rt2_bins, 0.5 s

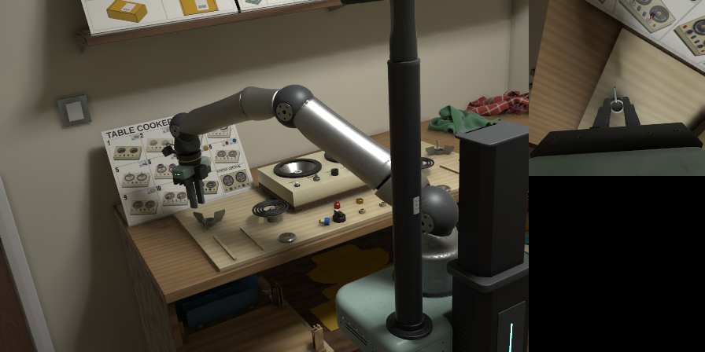R 613 337 78, 0 -1 -100, 51 -86 1, 22. Base. Camera -784 740 690, 85 -38 -36, -44 -89 -11

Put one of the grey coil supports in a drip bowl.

0 128 129 127 128 128 128 205 128 128 128
